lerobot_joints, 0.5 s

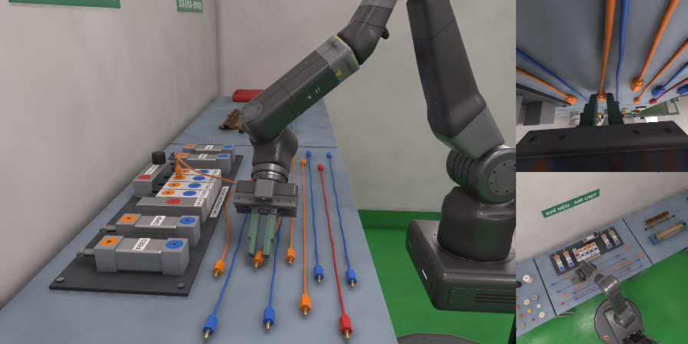R joints -13 37 90 63 55 68, 513 236 825, 7 76 -65, -100 9 -1, 14. Torso joints 320. Base. Camera 457 857 1194, 9 -93 -34, -100 -9 -1
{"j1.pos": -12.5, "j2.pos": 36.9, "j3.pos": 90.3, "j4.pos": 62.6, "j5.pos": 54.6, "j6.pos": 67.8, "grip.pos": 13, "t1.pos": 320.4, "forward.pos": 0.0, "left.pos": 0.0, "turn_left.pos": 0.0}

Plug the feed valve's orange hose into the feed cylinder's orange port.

{"j1.pos": -17.2, "j2.pos": 30.5, "j3.pos": 84.1, "j4.pos": 43.1, "j5.pos": 56.7, "j6.pos": 82.2, "grip.pos": 0, "t1.pos": 320.4, "forward.pos": 0.0, "left.pos": -0.1, "turn_left.pos": 0.0}
